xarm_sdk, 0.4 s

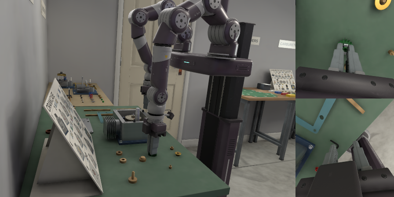R 228 -188 79, -1 0 -100, -68 -74 0, 38. L 363 248 22, 0 0 -100, -20 98 0, 12. Base. Camera 699 1017 426, -35 -91 -23, -94 34 8
right.set_servo_cartesian([228.2, -187.7, 78.7, 179.8, 0.4, -42.6])
right.set_gripper_position(342)
left.set_servo_cartesian([362.8, 248.3, 22.3, 179.9, 0.0, -168.5])
left.set_gripper_position(106)
base.move(0.0, 0.0, 0.0)

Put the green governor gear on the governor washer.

left.set_servo_cartesian([362.7, 247.3, 45.4, 179.9, 0.0, -168.0])
left.set_gripper_position(0)
base.move(-0.1, -0.1, 0.0)
